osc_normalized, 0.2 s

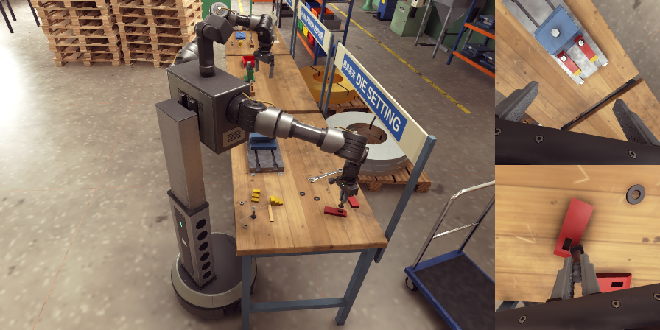R 446 -522 78, 0 -1 -100, 34 94 -1, 11. L 590 229 446, 0 0 -100, 0 100 0, 110. Base. Camera -632 -1040 1163, 51 59 -62, 76 -65 1

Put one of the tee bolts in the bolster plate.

[-0.045, 0.350, -0.002, -0.004, 0.009, 0.272, 0.99, 0.000, 0.000, 0.000, 0.000, 0.000, 0.000, -1.00, 0.000, 0.000, 0.000]
